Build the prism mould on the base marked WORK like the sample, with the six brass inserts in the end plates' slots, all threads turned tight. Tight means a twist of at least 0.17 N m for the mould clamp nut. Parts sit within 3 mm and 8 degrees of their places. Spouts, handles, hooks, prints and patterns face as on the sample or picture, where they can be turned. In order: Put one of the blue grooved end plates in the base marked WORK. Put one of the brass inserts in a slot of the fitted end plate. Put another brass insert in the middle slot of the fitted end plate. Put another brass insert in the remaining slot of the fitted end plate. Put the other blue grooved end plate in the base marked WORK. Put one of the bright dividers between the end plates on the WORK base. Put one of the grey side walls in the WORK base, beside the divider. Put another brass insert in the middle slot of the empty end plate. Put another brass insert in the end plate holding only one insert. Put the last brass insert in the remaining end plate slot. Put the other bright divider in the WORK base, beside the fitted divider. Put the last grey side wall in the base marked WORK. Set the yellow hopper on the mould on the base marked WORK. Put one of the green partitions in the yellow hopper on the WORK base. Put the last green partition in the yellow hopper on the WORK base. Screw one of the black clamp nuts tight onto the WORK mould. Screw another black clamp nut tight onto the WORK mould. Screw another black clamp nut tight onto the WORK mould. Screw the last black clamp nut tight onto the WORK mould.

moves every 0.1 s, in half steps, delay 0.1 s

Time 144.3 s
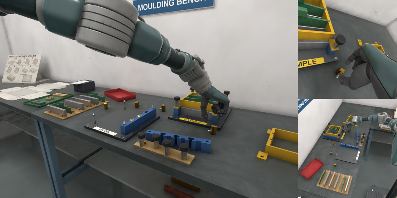C518 R560569402500600501598500522019t515523624i515571625m506543574r490540566l479539559e481491340

hold
hold
hold
hold
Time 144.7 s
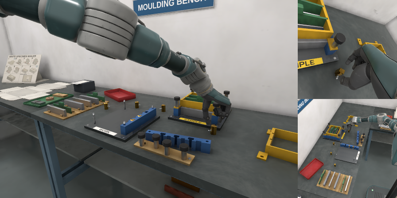C518 R560570402501600500598499521019t515523624i515571625m506543574r490540566l479539559e481491341

hold
R494496500
hold
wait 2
R497506499498500501500t500504500i500497500
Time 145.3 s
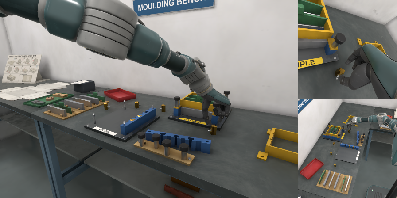C518 R560570402501600500598499521019t515523624i515571625m506543574r490540566l479539559e481491341

R497516499498498501500
R496524499t499504500
R496526499t499504500i499497500e496510522
R496516499
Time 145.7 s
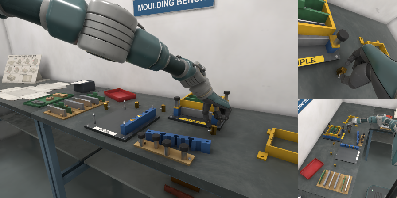C518 R560574402500600499598500522013t515527624i516568625m506543574r490540566l479539559e480493343

Rt500504500i500497500
Rt500503500i500496500
Rt500503500
Rt500504500i500496500
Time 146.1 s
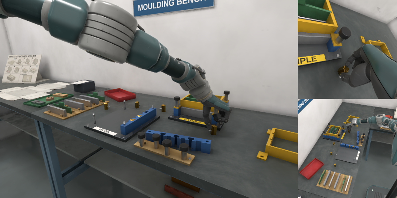C518 R560576402500600499598500522008t515531624i515565625m506543574r490540566l479539559e480493344

Ri500496500
Rt500501500i500496500
Rt500502499i500498499
Rt501507498i501494498m500500498r500500498l500500499
R496496499t501512496i501491497m500500497r500500497l501500497
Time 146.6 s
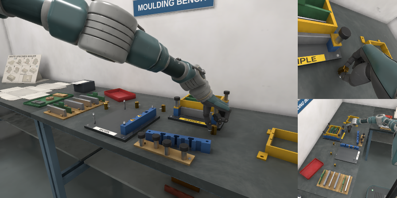C518 R560576402500600499598500522005t515532624i515562625m506543574r490540566l479539559e480493344

R494482502m500500497
R489464504500504500500i502490497m500500497r500500497l501500497
R467452515500512500500t501510497m500500497r500500497
R439452527500520500500m500500497l500500498
